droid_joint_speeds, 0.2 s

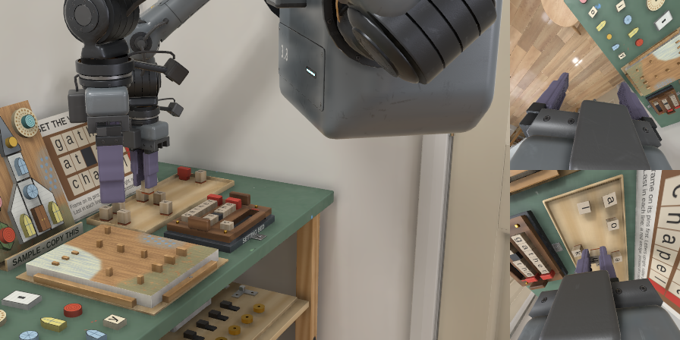R joints 34 101 -73 99 -51 3 44, 250 -624 73, 0 0 -100, 74 -67 0, 19. L joints 138 -7 -122 119 -35 26 -146, 317 -46 268, 0 0 -100, 0 -100 0, 94. Torso joints 592. Base. Camera 319 927 587, -18 -94 -31, -98 19 0

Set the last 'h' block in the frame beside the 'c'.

[0.35, 0.19, -0.20, 0.27, -0.14, -0.04, -0.54, 1.00, -0.01, 0.00, 0.00, 0.00, 0.00, -0.01, 0.00, 0.00, 0.003, 0.000, 0.000, 0.00]
